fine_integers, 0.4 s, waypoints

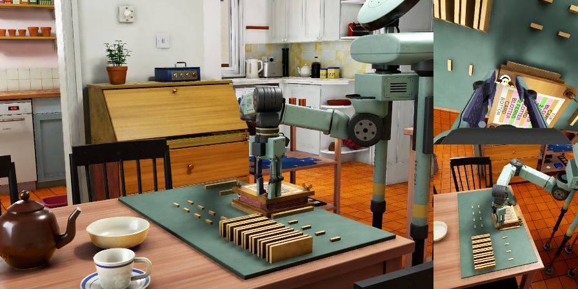R 611 239 839, 1 0 -100, 60 -80 0, 38. Base. Camera 946 1600 1199, -14 -98 -16, -99 15 -2
61149,23916,83856,29814,9838,92,3786,0,0,0

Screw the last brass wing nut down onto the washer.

61207,23972,83817,24555,19637,59,3787,7,2,2
